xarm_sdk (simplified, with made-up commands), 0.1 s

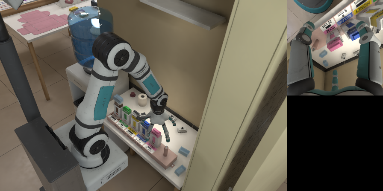R 455 -2 179, 12 3 -99, 99 12 12, 158, tips 0 -90 147, 86 -28 146, 53 72 147, -53 72 147, -86 -28 146. Base. Camera -191 -551 1185, 51 53 -68, 74 -68 3
arm.set_servo_cartesian([455.4, -1.9, 179.2, 173.0, -1.0, 96.8])
arm.set_gripper_position(850)
arm.move_thumb(0.0, -89.7, 146.8)
arm.move_index(86.2, -27.8, 146.2)
arm.move_middle(52.5, 72.4, 147.0)
arm.move_ring(-52.6, 72.3, 146.6)
arm.move_little(-85.8, -27.7, 146.4)
base.move(0.0, 0.0, 0.0)

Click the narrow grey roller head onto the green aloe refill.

arm.set_servo_cartesian([456.7, -1.1, 185.3, 172.6, -0.5, 99.8])
arm.set_gripper_position(835)
arm.move_thumb(0.0, -83.7, 146.8)
arm.move_index(80.2, -25.8, 146.2)
arm.move_middle(49.5, 68.4, 147.0)
arm.move_ring(-49.6, 68.3, 146.6)
arm.move_little(-79.9, -25.7, 146.4)
